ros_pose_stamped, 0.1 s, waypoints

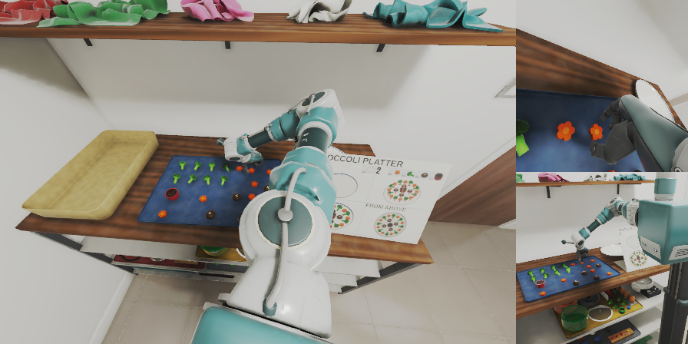R 241 -631 28, -1 0 -100, -43 -90 0, 27, tips 15 18 124, 15 75 125, 6 44 75, -10 40 66, -22 39 60. Base. Head -76 48. Camera 70 -83 640, 16 -65 -75, -97 -24 0
pose: {position: {x: 0.2406, y: -0.6314, z: 0.0279}, orientation: {x: -0.976, y: 0.220, z: 0.003, w: 0.001}}
gripper: {position: 0.0265}
thumb: {thumb_x: 0.0151, thumb_y: 0.0179, thumb_z: 0.1240}
index: {index_x: 0.0148, index_y: 0.0751, index_z: 0.1252}
middle: {middle_x: 0.0062, middle_y: 0.0437, middle_z: 0.0747}
ring: {ring_x: -0.0095, ring_y: 0.0399, ring_z: 0.0660}
little: {little_x: -0.0216, little_y: 0.0390, little_z: 0.0599}
base: {forward: 0.0000, left: 0.0000, turn_left: 0.000}
head: {pan: -1.326, tilt: 0.837}

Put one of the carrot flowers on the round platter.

pose: {position: {x: 0.2406, y: -0.6314, z: 0.0239}, orientation: {x: -0.975, y: 0.220, z: 0.005, w: 0.004}}
gripper: {position: 0.0268}
thumb: {thumb_x: 0.0152, thumb_y: 0.0176, thumb_z: 0.1244}
index: {index_x: 0.0146, index_y: 0.0753, index_z: 0.1252}
middle: {middle_x: 0.0063, middle_y: 0.0437, middle_z: 0.0749}
ring: {ring_x: -0.0095, ring_y: 0.0399, ring_z: 0.0656}
little: {little_x: -0.0214, little_y: 0.0390, little_z: 0.0600}
base: {forward: -0.0002, left: -0.0003, turn_left: 0.000}
head: {pan: -1.319, tilt: 0.838}
